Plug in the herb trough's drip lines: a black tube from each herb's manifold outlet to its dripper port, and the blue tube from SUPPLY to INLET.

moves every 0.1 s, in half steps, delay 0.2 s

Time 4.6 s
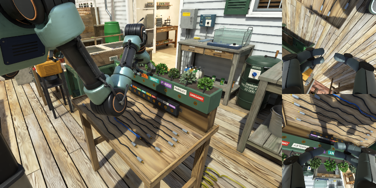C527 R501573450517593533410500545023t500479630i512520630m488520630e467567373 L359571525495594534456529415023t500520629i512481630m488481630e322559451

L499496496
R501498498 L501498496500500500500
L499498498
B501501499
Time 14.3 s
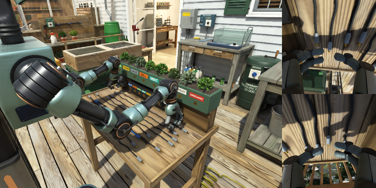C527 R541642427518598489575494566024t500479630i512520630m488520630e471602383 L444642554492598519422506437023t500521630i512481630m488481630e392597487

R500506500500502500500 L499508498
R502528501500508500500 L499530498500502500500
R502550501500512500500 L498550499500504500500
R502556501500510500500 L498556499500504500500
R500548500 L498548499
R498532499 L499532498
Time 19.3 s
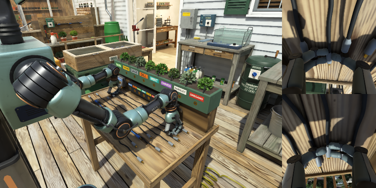C527 R542655427517598488579494561005t500486629i512507630m488510630e471602383 L442655552492598519421506439005t500512629i512491629m488489630e389601485

Ri500481487m500478486
Lt500477482m500522486
R498492499 L499490498
R496478501 L499476496
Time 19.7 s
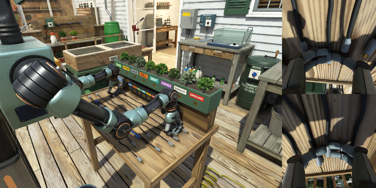C527 R542655427517598488579494561005t500487629i512508630m488510631e471602383 L442655552492598519421506439005t500512629i512491629m488489631e389601485

R493456504 L502454492t500479484i500517490m500521488
R488440505t500524481i500480486m500477485 L502440486t500482487i500515492m500518490
R488450505 L502450486t500482488i500514492m500517490
R493476502 L500476492m500517490
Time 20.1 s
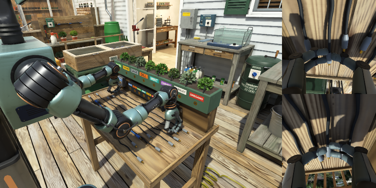C527 R541650428517598488579494561005t500487629i512508630m488510631e470602384 L442650551492598519421506439005t500512629i512491630m488489631e389601485

R498494499 Lt500481487i500515491m500518489
L500498500t500482487i500514491
Lm500517489
hold
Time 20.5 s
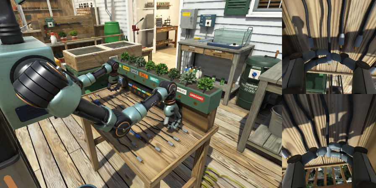C527 R540645428517598488579494561005t500487630i512508631m488510632e470602385 L442645550492598519421506439005t500512630i512491630m488490631e389601485

R497492497 L497490497
R497478497 L497476497
R495456496 L495452494
R491428495501500498500 L492422491
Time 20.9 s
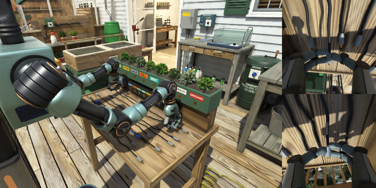C527 R540644428517598488579494561005t500487630i512508631m488510632e470602385 L442644550492598519421506439005t500512630i512491630m488490631e389601485

R484412491504498493500 L488406486504502495500
R479408487509496484500 L483402480512504489500
R475412484513496479500 L480410477518506482500t500480485i500516490m500519488
R474412484516496474500 L479412479523506478500t500478482i500518488m500521486
